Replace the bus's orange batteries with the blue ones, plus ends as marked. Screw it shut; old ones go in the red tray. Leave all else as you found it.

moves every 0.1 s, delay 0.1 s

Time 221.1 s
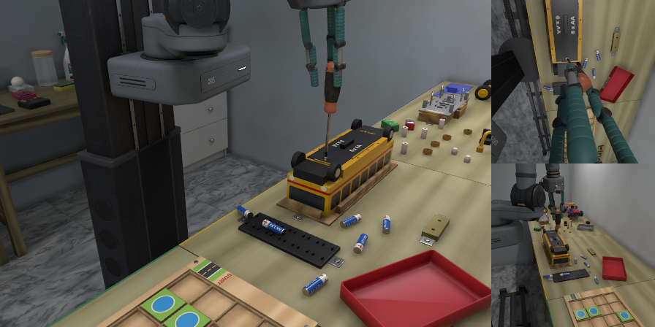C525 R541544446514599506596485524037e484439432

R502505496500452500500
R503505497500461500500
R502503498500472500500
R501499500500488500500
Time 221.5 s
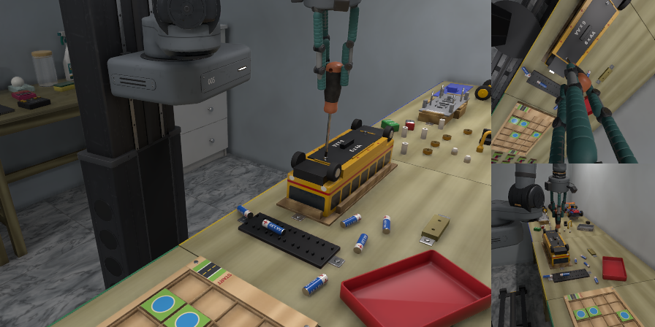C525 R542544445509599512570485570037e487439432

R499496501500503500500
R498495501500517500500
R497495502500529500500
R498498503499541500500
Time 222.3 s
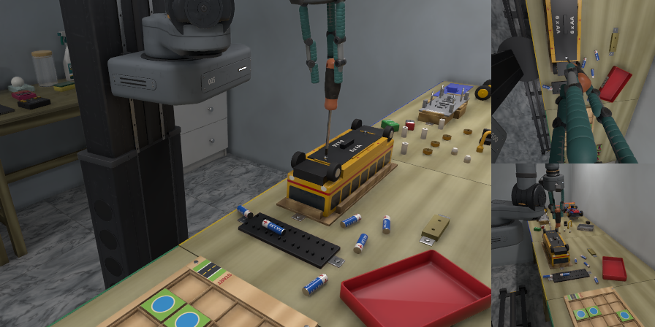C525 R541542447515599502599485497037e482438433

R502500505500555500500
R503500505500557500500
R504500504500558500500e520501508
R504500503500558499500
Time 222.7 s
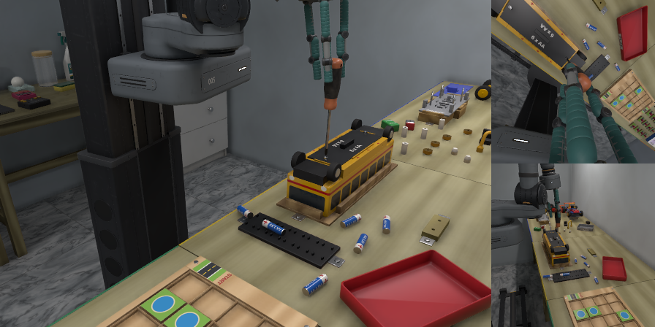C525 R542542449511599490565485426037e487438436

R503500502500558499500
R506500502500558499500
R507501501500558500500
R506500499499558499500
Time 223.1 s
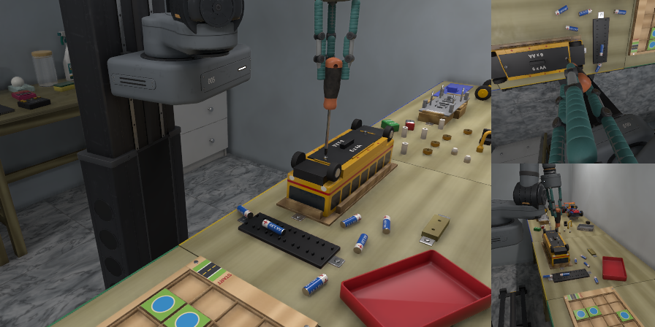C525 R545542450498599485476485404037e500440441

R504500497499558499500
R504500497499558499500
R504500496500558499500
R503500496500558499500
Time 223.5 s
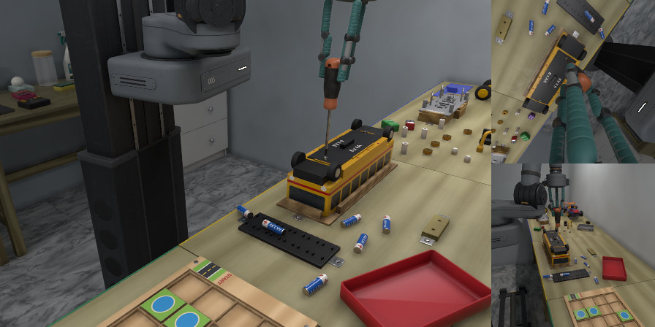C525 R547542449488599491411485457037e506442441

R501500495499557499500
R499500495499557500500
R499500495500557500500e494502487
R499499495500550500500
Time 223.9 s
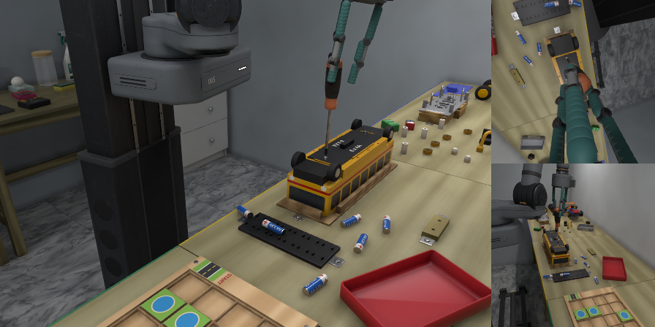C525 R547542447485599502405485529037e507442438

R498499496500538500500
R499500498499522500500
hold
R500500500500501500500
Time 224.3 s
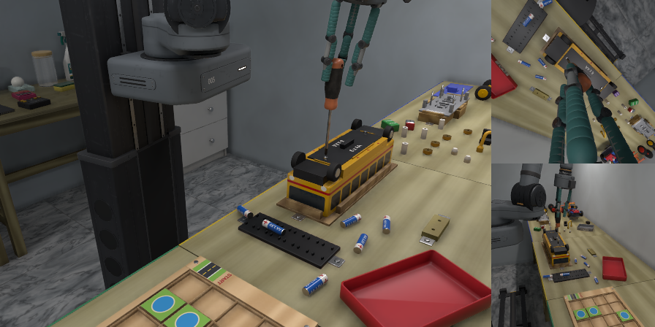C525 R546542446488599508429485569037e504442435

R500500500500500500500
hold
hold
hold
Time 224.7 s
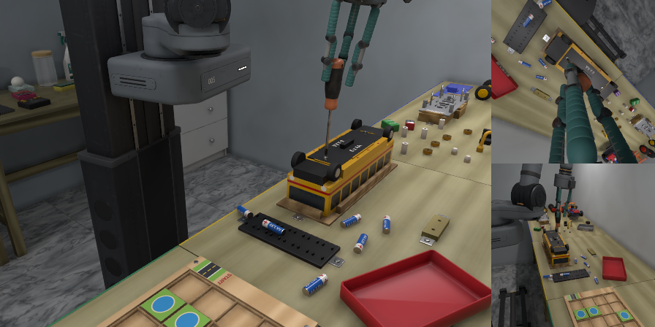C525 R546542446488599508429485569037e504442435

hold
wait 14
R499501500
R499504501
R499506501
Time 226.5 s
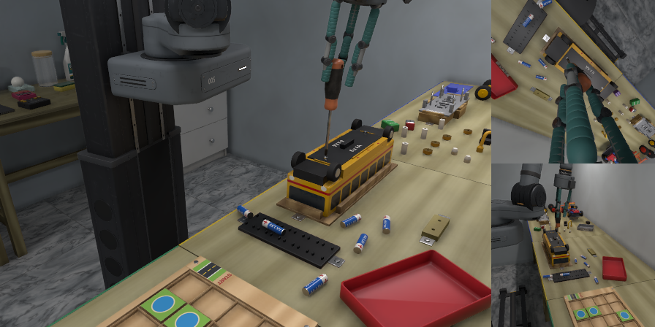C525 R546543446488599508429485569037e504442435

R500506500500498500500
R500504501501489500500
R501504502500476501500
R502504504500461501500
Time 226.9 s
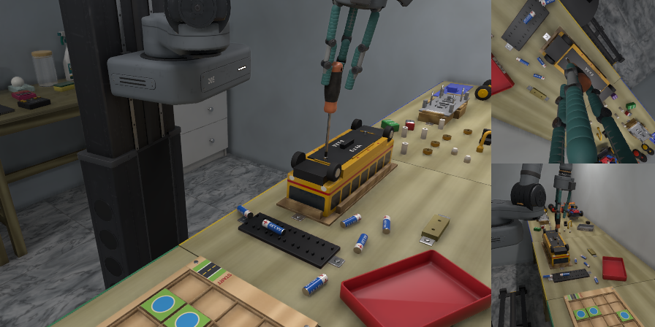C525 R546544446487599506419486556037e506443436

R501504505500450501500
R500504505500444500500
R498504504501443500500
R498504503501443500500
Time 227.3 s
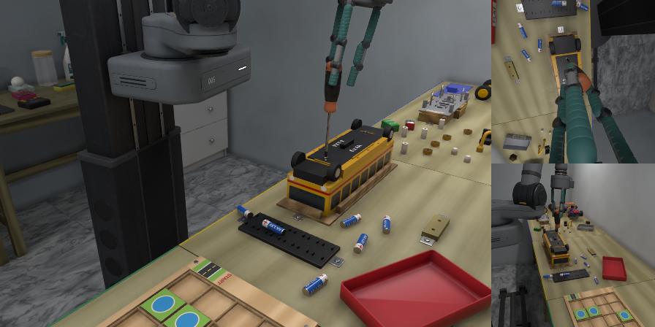C525 R547544449486599495403485483037e508443440

R497504503501443501500
R497504503500444501500
R496504502500443501500
R495504501500443501500
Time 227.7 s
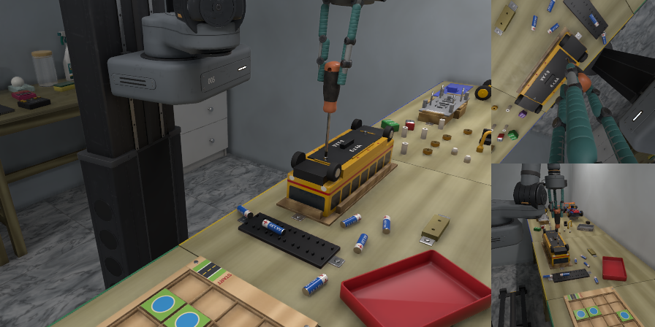C525 R545544450493599486438485423037e505441442

R495504500501443501500
R495504498501443501500
R495504498501444501500
R496504497500444501500
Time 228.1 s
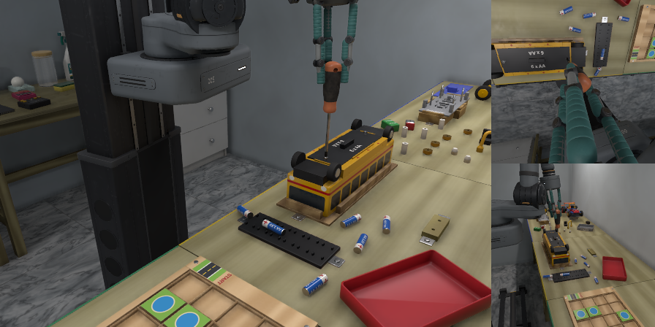C525 R543544450505599486516485402037e497439440

R496504496500443501500
R497504495500443501500
R497504495500444501500
R499504495500446501500
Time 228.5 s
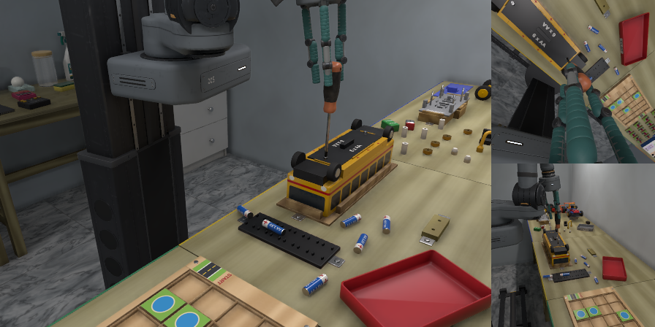C525 R542544449514599494583485446037e487438435

R500504495500448500500
R501505495500449500500
R501505495500448500500
R502504496500454500500
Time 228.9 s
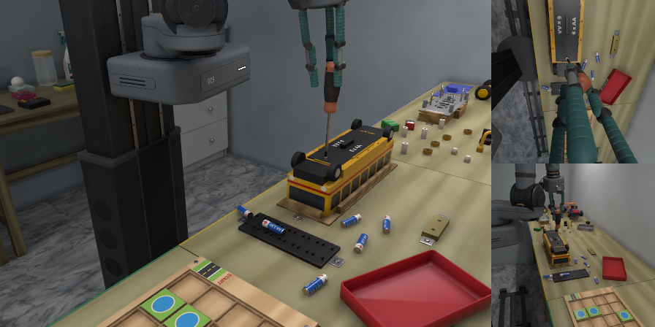C525 R541544446514599507595484529037e484438432

R502504498500464500500
R502504499499477500500
R500504500500490500500
hold
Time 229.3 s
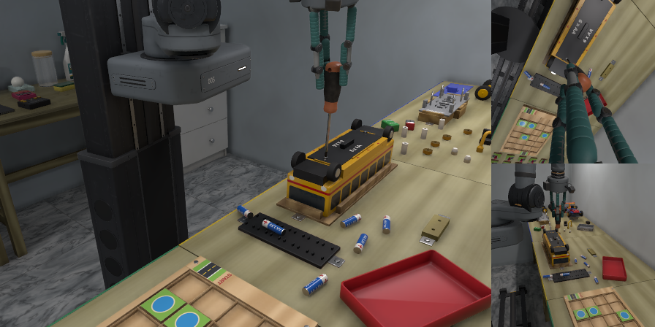C525 R542544446511599511579485560037e486439432

hold
hold
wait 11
R500504500
R500503500500498501500
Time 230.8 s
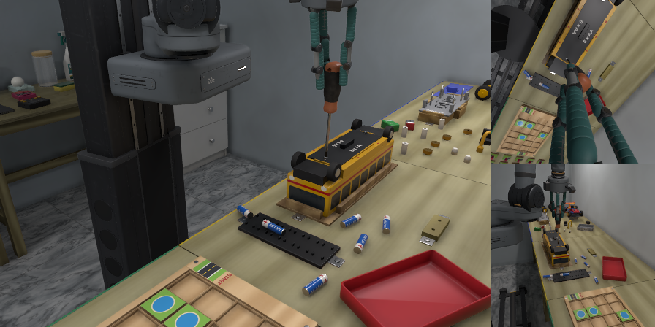C525 R542544446511599511578484560037e486439432

R501501500500496501500
R501498500500493501500
R500493499500490500500
R499486498500491500500
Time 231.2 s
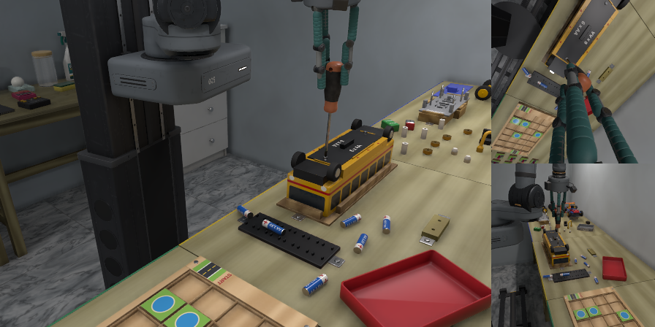C525 R542543446509599512572485568037e486439432

R498482495501494501500
R494484487502503505500
R488490478503514508500
R482500468505525512500
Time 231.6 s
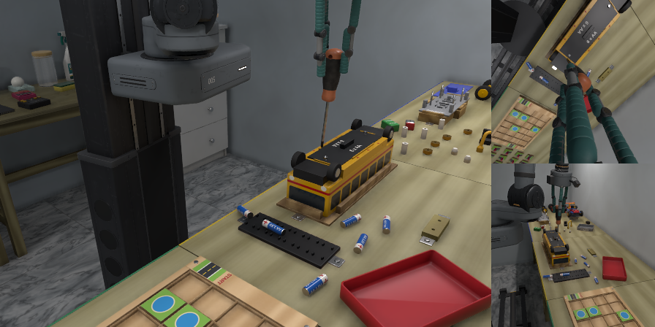C525 R540537442505599514573487567037e484439431

R478510461507533515500
R478518459508537516500
R478522459509539516500
R478523462510539515500
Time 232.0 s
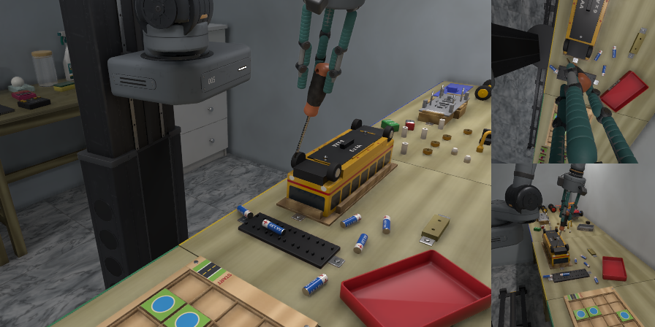C525 R531542425493596527597500523037e488440424

R477523463511539514500
R476523465512539513500
R476524467513539512500e492524450
R474524469514539511500
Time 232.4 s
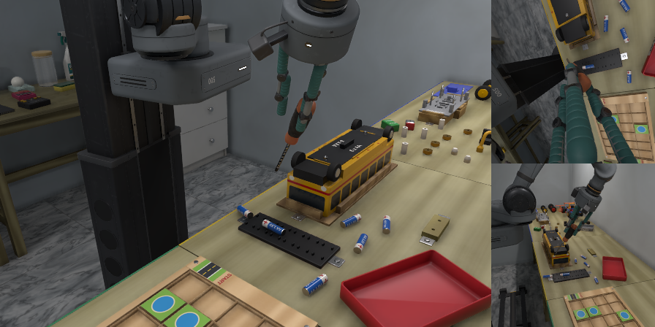C525 R521552410496587549592522468037e493447406

R472524471515539510500
R471524474516540509500
R471525477517539508500
R469525481517539506500
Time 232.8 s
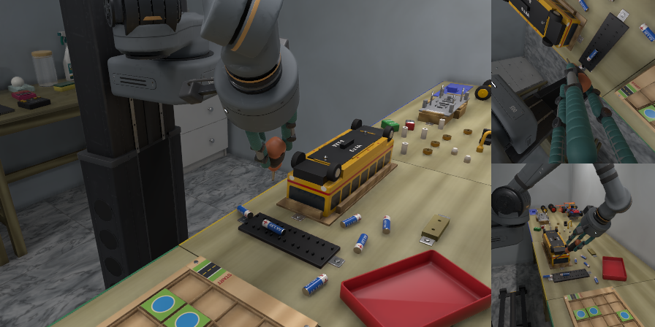C525 R509563398519573565556547432037e483460384

R468525484517539505500
R468525489518539504500
R470526492519539503500
R471527496519538501500
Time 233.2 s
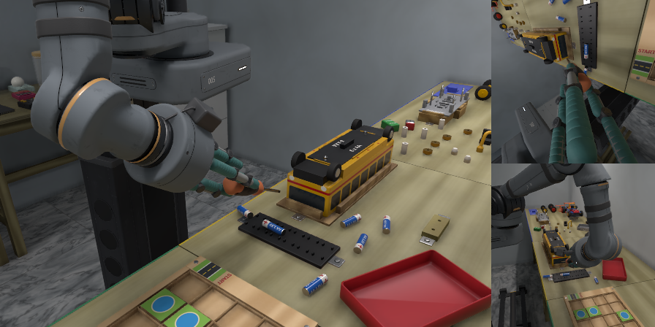C525 R495574392553557563510570429037e459475368

R473527500519538500500
R475527505520538498500
R477527508520538496500
R481529511519538495500
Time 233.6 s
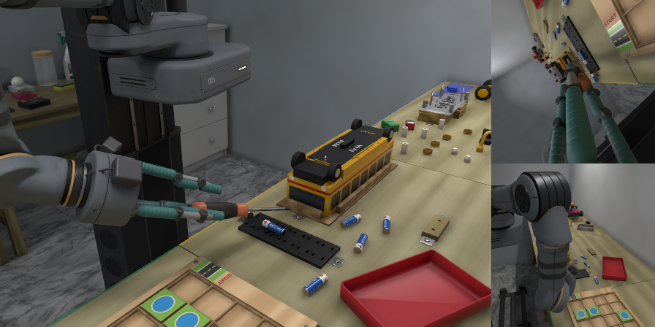C525 R483587393587536532476590463037e418502367

R485529514518536494500
R489529515516530494500e438561548
R493528513512524494500e452554551
R499525508508515496500e474539540
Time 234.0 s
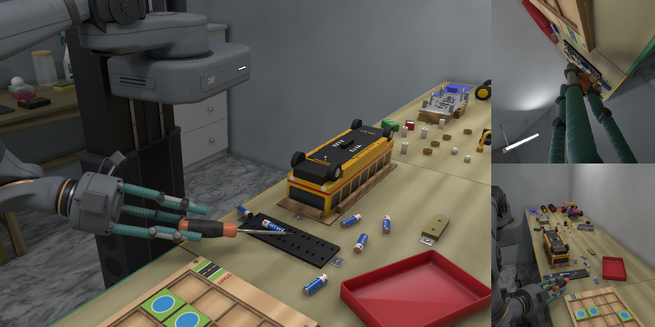C525 R478598398597524498476597494037e395523381

R500521505505508498500
R500516502
R499511500
R500508500
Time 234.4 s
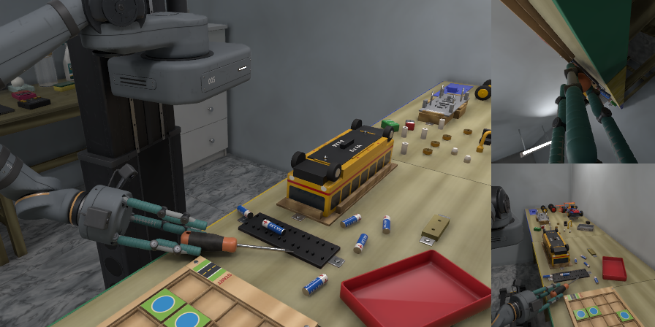C525 R477607400597521488479598502037e389537394

R501504500
hold
hold
hold
R500499500500500500510
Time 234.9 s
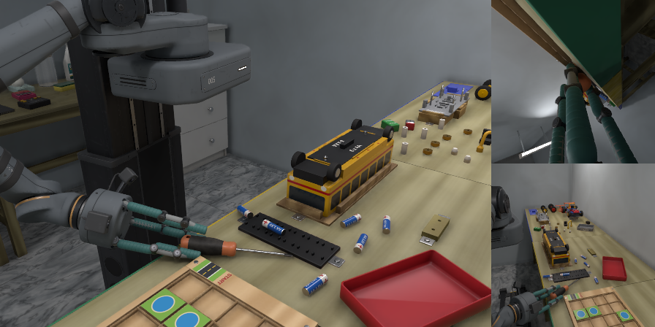C525 R477608400597522489478598502037e389538394

R500499500500500500509
hold
R500499499
hold
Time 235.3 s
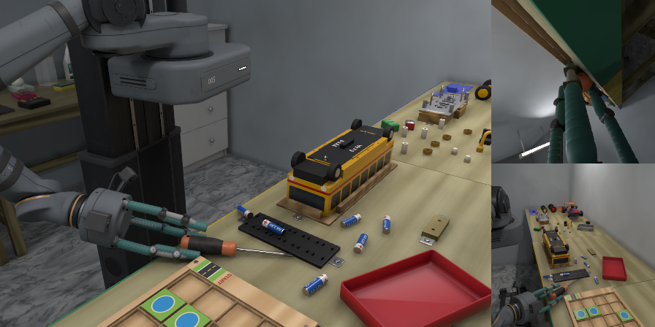C525 R477608400597522489478598502046e389538394

hold
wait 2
R501496500
R501491500
R502482500500498500500
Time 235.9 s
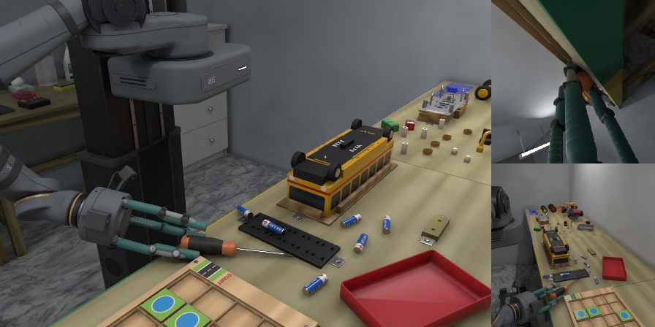C525 R477607400597522489478597503046e389537394

R504474500500494501486
R507469503501485504500
R512466508502476506500
R521466515503467509500
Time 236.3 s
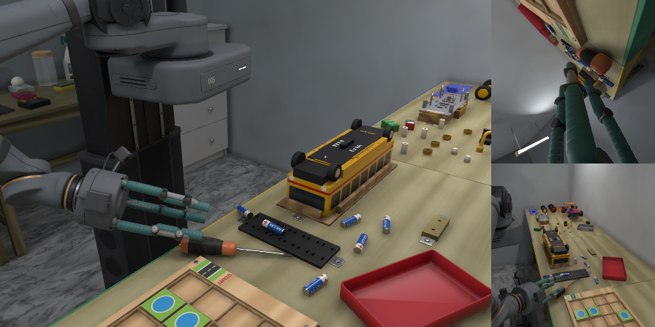C525 R480594401596528509472596499034e397518380

R530469521502459512500
R538473527500455515500
R542477531498455516500
R543482535495457516500
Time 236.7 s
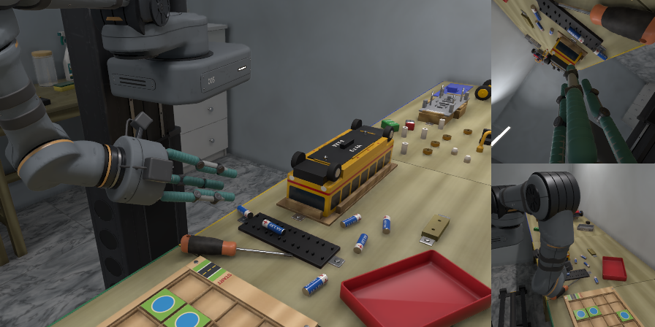C525 R495582411565547560458588477032e447489361

R544485536492458515500
R544488536489460513500
R544491535486463511500
R544492536484465509500
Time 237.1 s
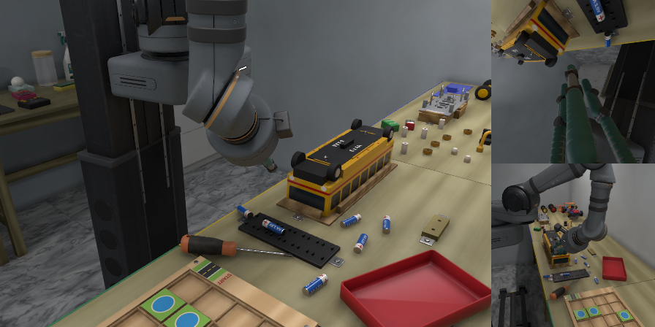C525 R514576426510567574465572440032e503469379

R543493536483467506500
R543495536481467502500
R543497537480467498500
R543498538481468494500
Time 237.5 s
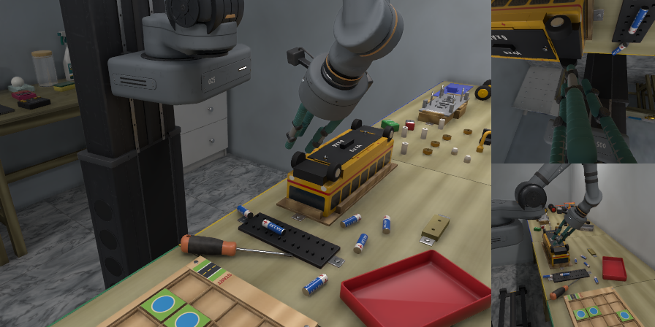C525 R533574442475584548500549413032e532457416

R544499538481468491500
R543501537483467486500e510490571
R542504536485466481500e500492562
R535505531489468479500
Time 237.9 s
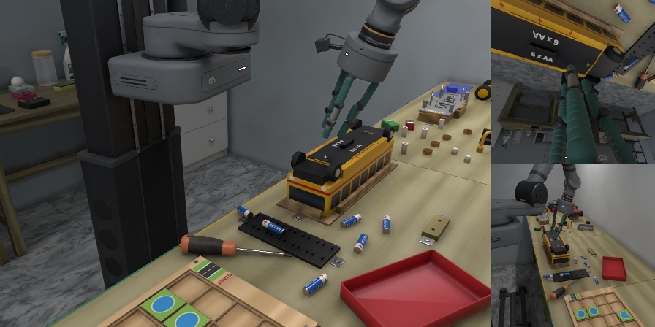C525 R550574457475596514544524414032e538454441

R528505524493472481500
R518505515497480485500
R510504508500488490500
R503502502501494495500
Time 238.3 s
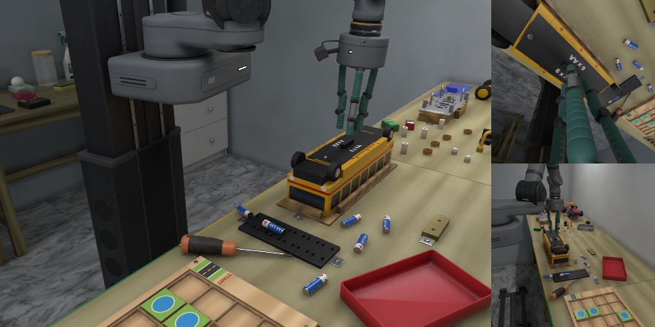C525 R561576466498600500576502435032e536451457

hold
hold
R500500500
R500501500
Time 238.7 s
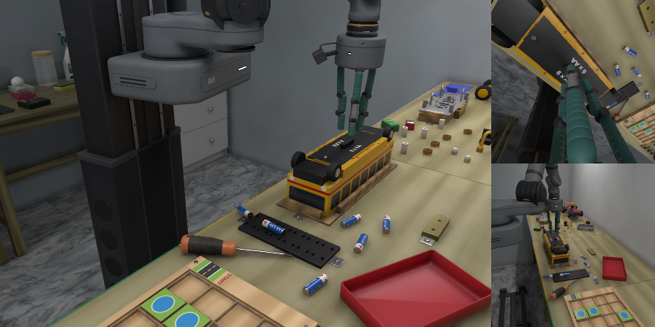C525 R561576466500600500578500437032e535451458

R500503499
R500507499
R500512499499501500500
R499515499
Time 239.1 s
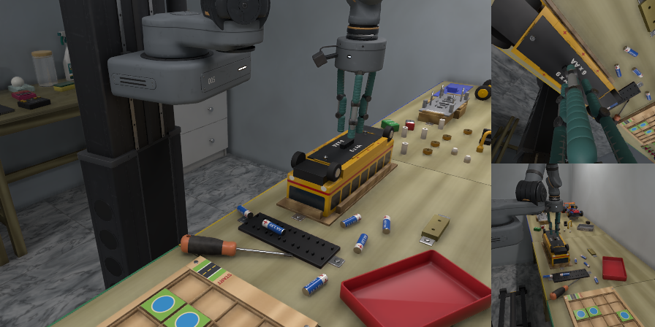C525 R561579466500600500577500437032e537453458

R499515500
R500513500
R500508499
R500504499
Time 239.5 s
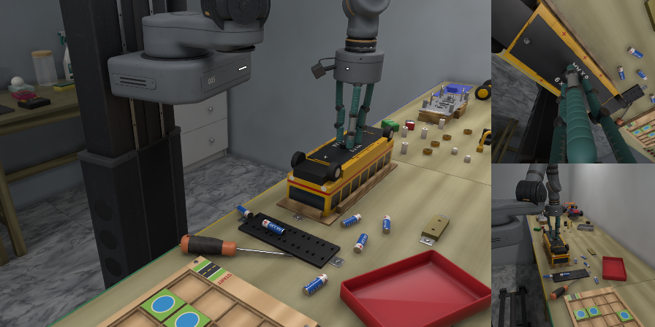C525 R561585466500600500577500436032e541456460

hold
hold
R500500500500500500468
hold
hold
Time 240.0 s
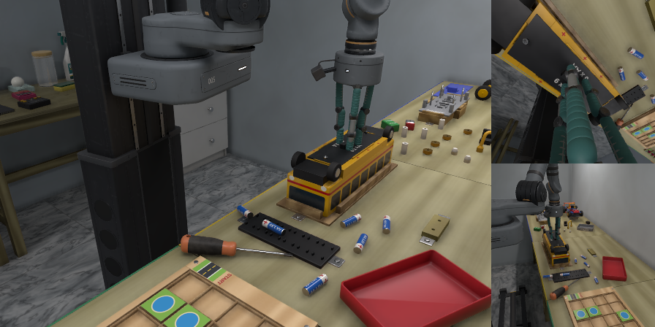C525 R561585466500600500577500437031e541456460

hold
hold
hold
hold
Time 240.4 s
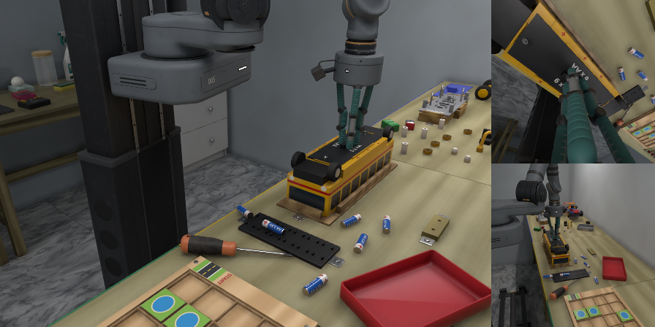C525 R561585466500600500577500437020e541456460

hold
hold
hold
R500499500
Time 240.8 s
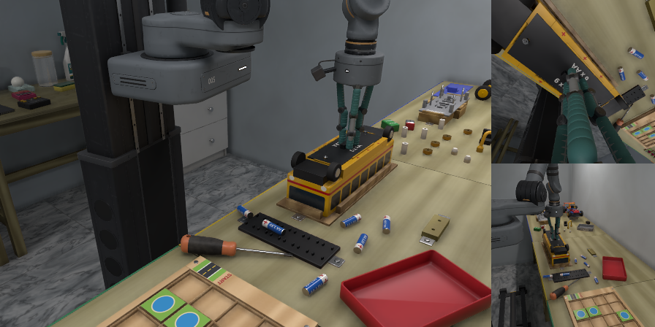C525 R561585466500600500577500437019e541456460

R500497500
R500494500
R500492500
R500492501
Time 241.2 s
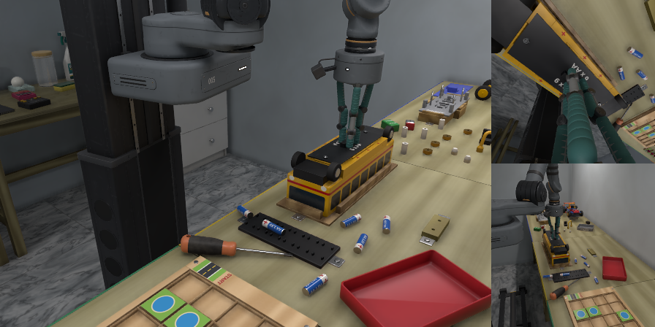C525 R561583466500600500577500437019e539455459

R500493501
R500496500
hold
hold
